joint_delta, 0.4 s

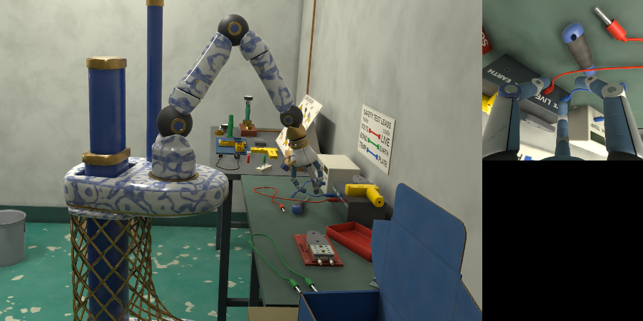R joints -30 25 -15 125 32 11 -124, 500 128 84, 34 9 -93, -35 94 -3, 46, tips 0 -31 147, 27 15 147, -27 16 147. Torso joints 528. Base. Camera 518 -1493 573, -16 96 -25, 98 17 5

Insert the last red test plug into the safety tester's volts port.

R343515321472508657720502t500499500i501501500m499500500
